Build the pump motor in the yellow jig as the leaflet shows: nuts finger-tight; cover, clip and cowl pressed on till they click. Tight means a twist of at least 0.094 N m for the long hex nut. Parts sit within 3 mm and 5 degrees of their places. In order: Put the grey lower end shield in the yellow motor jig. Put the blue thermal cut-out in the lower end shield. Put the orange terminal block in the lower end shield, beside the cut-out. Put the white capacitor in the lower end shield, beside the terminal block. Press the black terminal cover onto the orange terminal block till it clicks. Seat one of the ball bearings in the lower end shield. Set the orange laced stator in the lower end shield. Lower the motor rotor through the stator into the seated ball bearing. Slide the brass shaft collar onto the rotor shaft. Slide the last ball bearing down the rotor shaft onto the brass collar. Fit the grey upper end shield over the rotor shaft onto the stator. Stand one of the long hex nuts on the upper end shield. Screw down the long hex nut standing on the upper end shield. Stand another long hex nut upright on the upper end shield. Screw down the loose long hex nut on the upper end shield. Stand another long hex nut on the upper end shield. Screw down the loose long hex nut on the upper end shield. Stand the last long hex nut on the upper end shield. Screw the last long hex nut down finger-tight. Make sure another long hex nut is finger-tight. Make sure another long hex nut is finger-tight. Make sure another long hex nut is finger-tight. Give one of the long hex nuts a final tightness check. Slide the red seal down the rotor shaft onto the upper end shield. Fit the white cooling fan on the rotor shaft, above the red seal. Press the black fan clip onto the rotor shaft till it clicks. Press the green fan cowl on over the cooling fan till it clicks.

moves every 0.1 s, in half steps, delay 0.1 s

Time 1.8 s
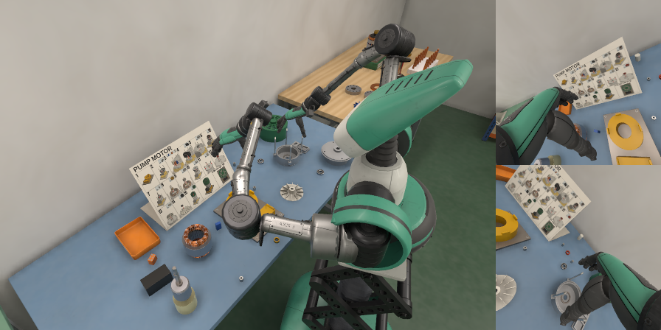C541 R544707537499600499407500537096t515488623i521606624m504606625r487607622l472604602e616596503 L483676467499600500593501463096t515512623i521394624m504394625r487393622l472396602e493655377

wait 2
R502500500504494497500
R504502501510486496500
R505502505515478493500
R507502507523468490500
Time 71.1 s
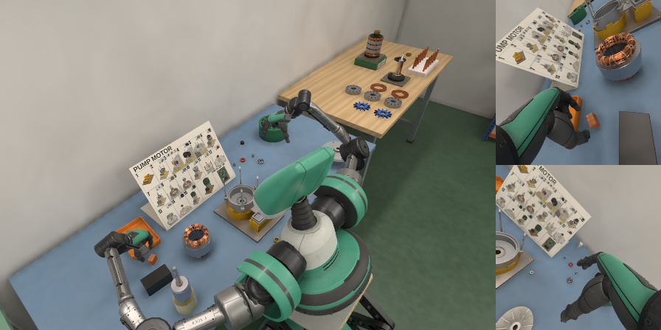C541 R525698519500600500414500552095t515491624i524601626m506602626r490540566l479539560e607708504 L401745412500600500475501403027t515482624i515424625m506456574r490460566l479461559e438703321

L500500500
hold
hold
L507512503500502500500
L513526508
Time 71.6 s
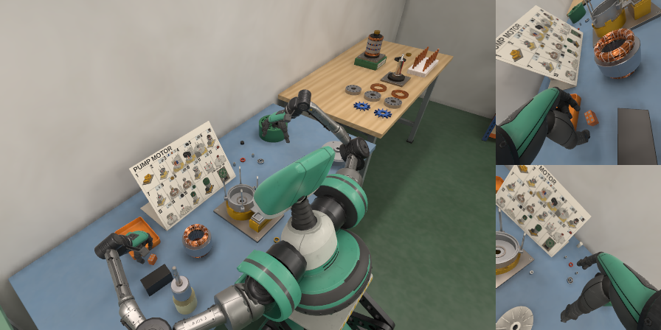C541 R525698519500600500414500552095t515491624i524601626m506602626r490540566l479539560e606708504 L401747412500600500475500403027t515482624i515424625m506456574r490460566l479461559e438703321

L513534508500502500500
L509532505500502500500
L504532501
L502528502
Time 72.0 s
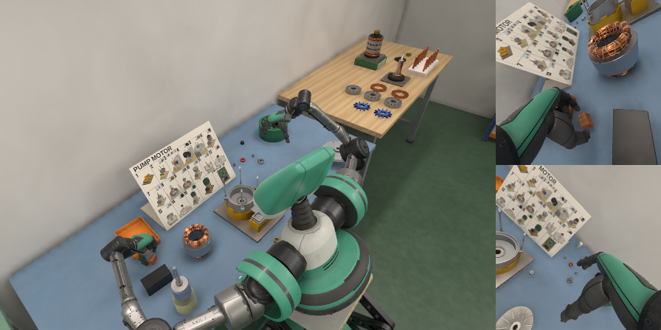C541 R525698519500600500414500552095t515491624i524601626m506602626r490540566l479539560e606708504 L403753413500600500474500404027t515482624i515424625m506456574r490460566l479461559e438704321

L500516500
hold
L500498500
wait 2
L500500500500502502500t500494500i500505500
L500500502500504502500
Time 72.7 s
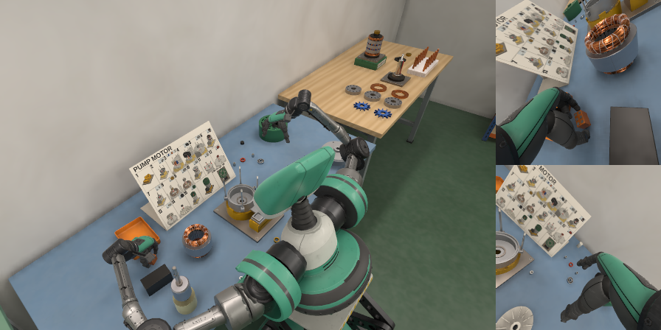C541 R525698519500600500414500552095t515491624i524601626m506602626r490540566l479539560e606708504 L403756414500600500473500404027t515482624i515424625m506456574r490460566l479461559e438705321

Li500505500
Lt500495500i500505500
Li500505500
Lt500496500i500505500
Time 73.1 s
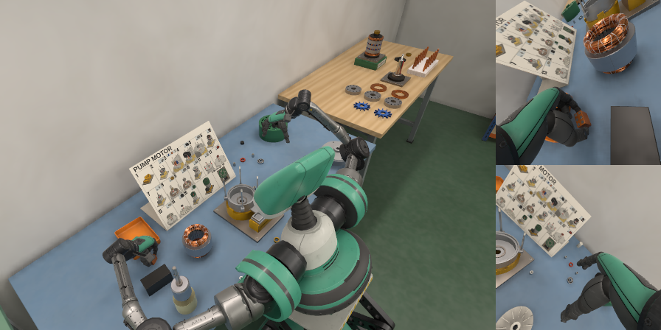C541 R525698519500600500414500552095t515491624i524601626m506602626r490540566l479539560e606708504 L403756414499600500472500404018t515476624i515430626m507456574r490460566l479461559e438705322

Lt500499500i500501500
Lt500494498i500506498m500500499
Lt500489497i501511497m500500497r500500497l500500498
Lt501486496i502515496l501500497
